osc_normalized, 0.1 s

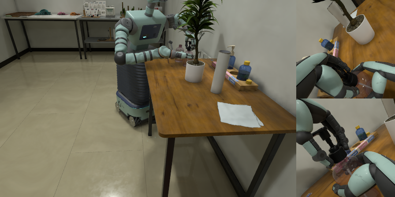R 585 48 802, 2 98 -21, 100 -2 2, 34, tips 15 17 102, 17 64 103, 5 63 105. L 586 26 858, 0 1 -100, -100 6 0, 36, tips 13 -15 105, 20 -63 106, 6 -63 105. Base. Camera 1457 -945 1180, -70 51 -49, 58 82 2

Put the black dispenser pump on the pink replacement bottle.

[0.000, 0.000, 0.000, 0.000, 0.000, 0.000, 0.51, 0.000, 0.000, 0.000, 0.000, 0.000, 0.000, 0.000, 0.000, 0.000, 0.000, 0.003, -0.001, -0.001, 0.000, -0.322, 0.10, 0.000, 0.000, 0.000, 0.000, 0.000, 0.000, 0.000, 0.000, 0.000, 0.000, 0.000, 0.000]
